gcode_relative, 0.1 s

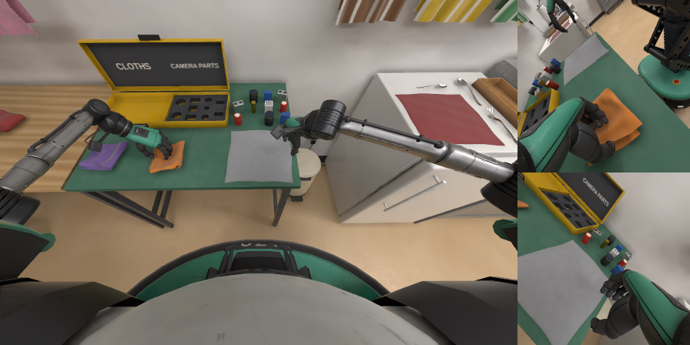R 455 -105 116, -1 -1 -100, 97 24 -1, 47, tips 15 16 125, 21 78 125, 4 78 125, -12 79 121, -27 81 109. L 477 385 21, -1 11 -99, -9 99 11, 34, tips 15 -22 125, 21 -71 126, 4 -72 125, -12 -71 122, -28 -76 110. Base. Head 0 57. Camera 90 0 567, 50 0 -87, 0 -100 0

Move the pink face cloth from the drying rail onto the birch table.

T1 G91 G1 X0.0 Y0.0 Z0.0 A0.0 B0.0 C0.0 S47.3
T2 G91 G1 X0.1 Y-1.2 Z-0.1 A0.7 B0.0 C0.0 S25.3
T2 M100 (thumb) 0.0 -1.4 0.0
T2 M100 (index) 0.0 1.9 0.1
T2 M100 (middle) 0.0 1.7 0.0
T2 M100 (little) 0.0 1.5 0.0
